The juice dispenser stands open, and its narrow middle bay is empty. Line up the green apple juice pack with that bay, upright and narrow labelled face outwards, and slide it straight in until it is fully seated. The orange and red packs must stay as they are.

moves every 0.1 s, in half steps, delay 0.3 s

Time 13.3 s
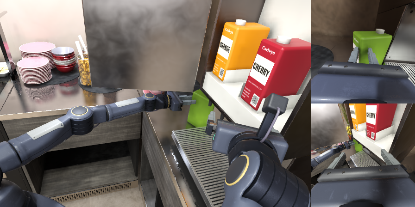C533 R548567340528529592596499471110e494574221 L553633464596505529529499404023e432627403

R504500493
hold
L533498449
hold
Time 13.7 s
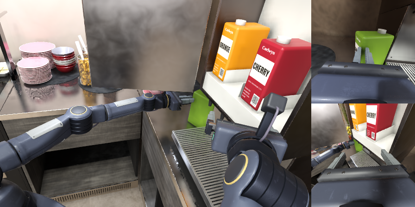C533 R548567340528529592596499471110e494575221 L552633466595504531531499405010e432627403

hold
R501500496 L531498449
hold
R503500495
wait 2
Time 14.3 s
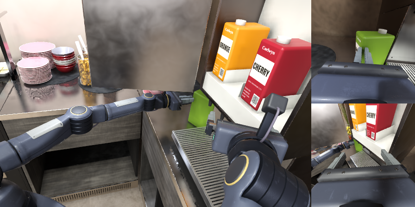C533 R548567340528529592596499471110e493575221 L552633466595504531531499405007e432627403

hold
L481496497
R492498508 L461494499500500500540
L464490503500498500540
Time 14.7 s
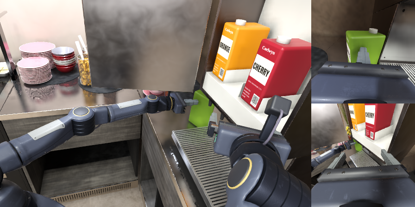C533 R549568338528529591596500471110e493575221 L558633458597505526526500403000e435627401

L483488496500498500540
R499498496 L496490493500498500540
R498498499 L499494496500500500540
R498498499 L500498498500500500540
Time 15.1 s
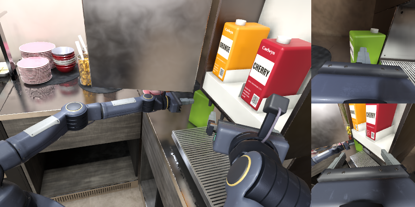C533 R548568339527529592596500471110e494574221 L552632459596505527527500404002e425625408

R497498497 L500498498500500500540
R497498497 L499498496500500500540
L498498499500500500540
L498498499500500500536
